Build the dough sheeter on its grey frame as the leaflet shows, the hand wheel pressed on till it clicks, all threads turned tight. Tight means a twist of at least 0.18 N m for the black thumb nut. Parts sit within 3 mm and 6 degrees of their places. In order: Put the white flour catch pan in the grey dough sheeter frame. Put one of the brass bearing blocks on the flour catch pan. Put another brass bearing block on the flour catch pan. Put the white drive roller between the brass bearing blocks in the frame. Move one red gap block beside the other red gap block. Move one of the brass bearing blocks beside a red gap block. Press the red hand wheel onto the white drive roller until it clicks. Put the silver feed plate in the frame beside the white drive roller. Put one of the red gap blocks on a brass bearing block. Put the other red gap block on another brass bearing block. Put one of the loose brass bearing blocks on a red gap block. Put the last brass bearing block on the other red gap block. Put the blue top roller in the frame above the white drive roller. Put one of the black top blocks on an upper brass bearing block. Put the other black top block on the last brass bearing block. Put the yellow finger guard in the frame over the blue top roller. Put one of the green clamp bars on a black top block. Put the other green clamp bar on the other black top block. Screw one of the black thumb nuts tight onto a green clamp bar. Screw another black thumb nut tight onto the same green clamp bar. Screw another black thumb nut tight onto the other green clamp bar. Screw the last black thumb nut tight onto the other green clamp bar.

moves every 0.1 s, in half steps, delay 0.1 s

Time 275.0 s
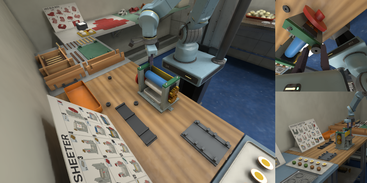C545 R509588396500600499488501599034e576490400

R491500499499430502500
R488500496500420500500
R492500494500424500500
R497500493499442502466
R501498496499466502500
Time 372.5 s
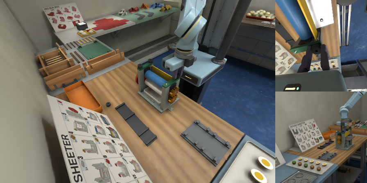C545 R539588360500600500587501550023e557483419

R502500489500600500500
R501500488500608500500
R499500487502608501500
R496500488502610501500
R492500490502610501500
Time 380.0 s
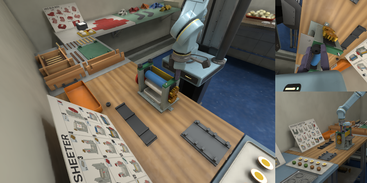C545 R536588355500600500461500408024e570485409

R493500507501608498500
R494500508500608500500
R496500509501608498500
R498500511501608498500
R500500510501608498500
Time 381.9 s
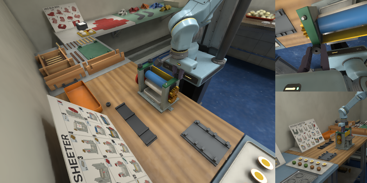C545 R535588360500600499440501580023e591491400

hold
hold
R497500498500482500500
R492500497500452500500
R489500495500424500500
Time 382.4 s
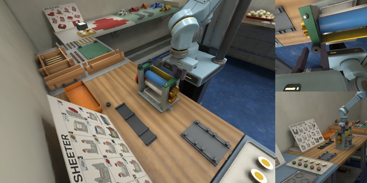C545 R535588360500600499432501574035e590490401

R491500492500404500500
R495500489500394500500
R497500486497392501500
R500500486498394499500
R502500487500394500500
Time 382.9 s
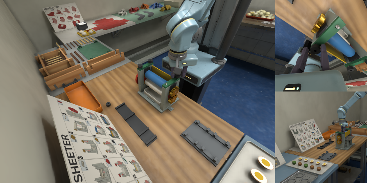C545 R533588358500600499401500489035e580487404

R506500487500390500500
R510500490498394499500
R511500491498394499500
R513500492500392500500
R513500495500392500500
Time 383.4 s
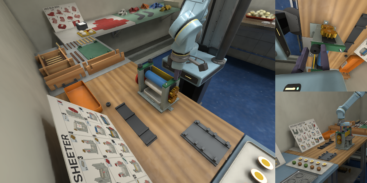C545 R535588355501600500459500409035e572486407

R513500499500392500500
R513500502500394500500
R514500505500392500500
R512500508498394499500
R512500511498392499500
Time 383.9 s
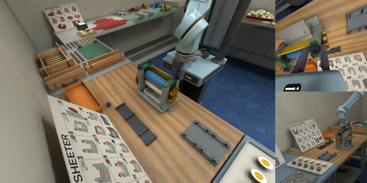C545 R539588355500600501557501418035e567484411

R508500513500394500500
R505500513500392500500
R503500514500392500500
R500500514500394500500
R496498512500398500500
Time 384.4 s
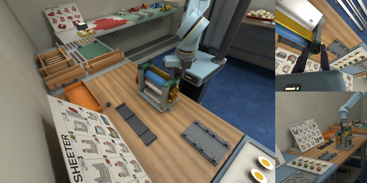C545 R541588358499600500600501507035e562483416

R492498509500414500500
R494500505500440500466
R496502502500472500500
R500500500
hold
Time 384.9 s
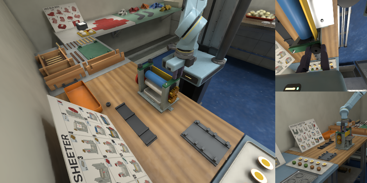C545 R539588360499600500581501559024e559482419

hold
hold
R503500499498518499500
R503500495498550499500
R505500493500580500500
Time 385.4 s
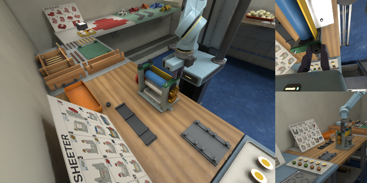C545 R539588359499600499586501551023e559482419

R504500491500598500500e523504484
R502500489500604500500
R501500488500608500500
R498500489500612500500
R495500489501610498500
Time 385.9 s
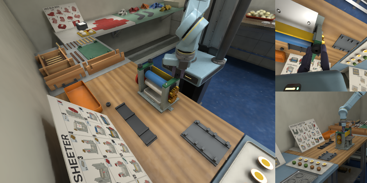C545 R540588357499600500591501460023e564483415

R494500491501610498500
R492500494500608500500
R491500496500608500500
R489500498502608501500
R490500500503610499500
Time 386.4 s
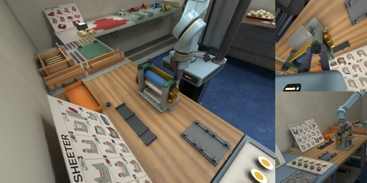C545 R537588355500600500510500400023e568485411

R489500502501608498500e525506485
R489500505501610498500
R491500506501610498500
R494500508503610499500
R496498509501610498500
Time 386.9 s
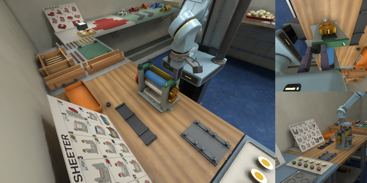C545 R534588356500600499419500442023e574486407

R498498511501608498500
R499498512501604498500
R500498510501592498500
R503498507501570498500
R503498507501556498500
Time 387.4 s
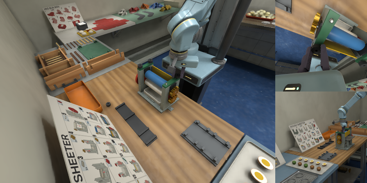C545 R534588359500600499405500531023e582488404

R504498505501554498500
R504498505501552498500
R504498505499550497500
R505498503501540498500
R503498502501522498500
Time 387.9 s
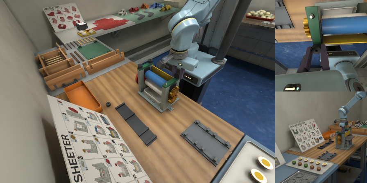C545 R535588360500600499429500570023e588489402

hold
hold
R502498501500502500511
hold
hold
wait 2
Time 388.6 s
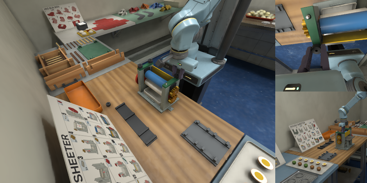C545 R535588360499600499433500574024e589490401

hold
R500494500
R499484502
R489472502498498499500
R468462500498492499500
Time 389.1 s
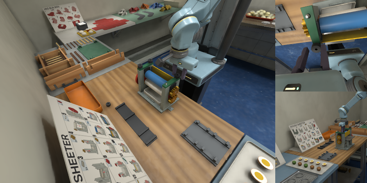C545 R535586361500600499433500574034e589489403

R445470496501478498500
R420496493502458501500
R405520493500444500500
R405530493500438500500
R402536493499434502503
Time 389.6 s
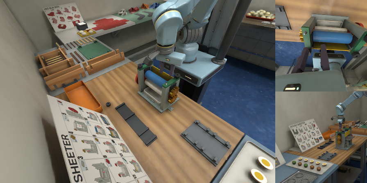C545 R518583360500600500415501552034e576490400

R405540493499432502500
R407542494500432500500
R410542493500434500500
R408544492499432502500
R408546492497434501500
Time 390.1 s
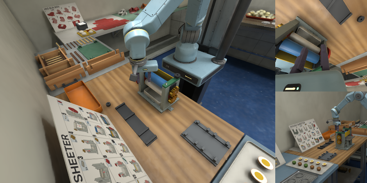C545 R492594358500600500400500492037e553499392

R412546493497436501500
R411550495499434502500
R414550494499434502500
R417552494500434500500
R417556494500436500500
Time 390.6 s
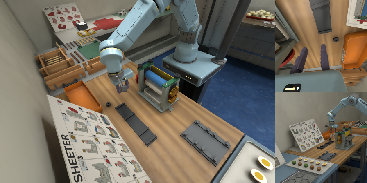C545 R467607357500600500425500434037e529513390

R422560493499442502500
R436558494499456502500
R455552495499474502500
R473536496
R489516498499498502500
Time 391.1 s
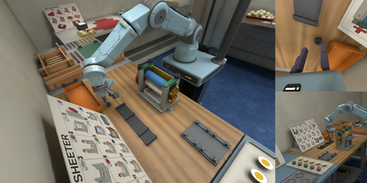C545 R448623356500600500462500407037e510531391

hold
hold
hold
hold
hold
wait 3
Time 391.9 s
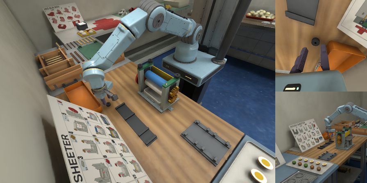C545 R447625355499600499463499407037e509533391

R500502500
hold
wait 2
R501512503503500499500
R502524504
R501530503
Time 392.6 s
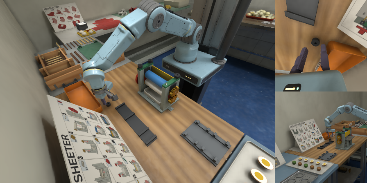C545 R447626356499600500463500407037e509534391

R501530503
R501526503
R503518502500500500463
R502510501
hold
